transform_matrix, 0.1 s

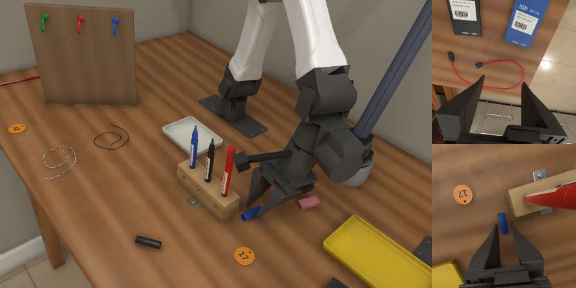R 259 -37 20, 25 -12 -96, -10 -99 9, 27. L 399 292 111, 5 -2 -100, 1 100 -2, 75. Camera 649 214 519, -57 -54 -62, -74 67 10
right matrix: 0.964 -0.098 0.246 0.259 -0.071 -0.991 -0.116 -0.037 0.255 0.094 -0.962 0.020; gripper: 0.027
left matrix: -0.999 0.010 0.053 0.399 0.009 1.000 -0.017 0.292 -0.053 -0.017 -0.998 0.111; gripper: 0.075

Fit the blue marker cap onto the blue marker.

right matrix: 0.964 -0.097 0.248 0.259 -0.070 -0.991 -0.114 -0.037 0.257 0.092 -0.962 0.015
